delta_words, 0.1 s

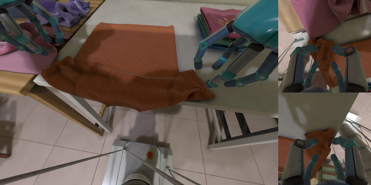R 155 158 149, -19 98 -1, -57 -12 -81, 51, tips 0 -32 123, 32 0 123, 0 32 123, -32 0 123. L -233 152 239, 15 99 -5, -36 10 93, 50, tips 0 32 123, 32 0 123, 0 -32 123, -32 0 123. Base. Head 9 57. Camera 227, 0 84 54, 100 0 0

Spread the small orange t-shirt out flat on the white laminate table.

R left 2 up 15 away 8 tipnear 1 cw 2 tipright 3 open 1t500500499i501500501m500500500r499500500 L right 4 up 17 away 6 ccw 4 tipleft 3 open 1t500500500i501500500m500500500r500500500 B500500500
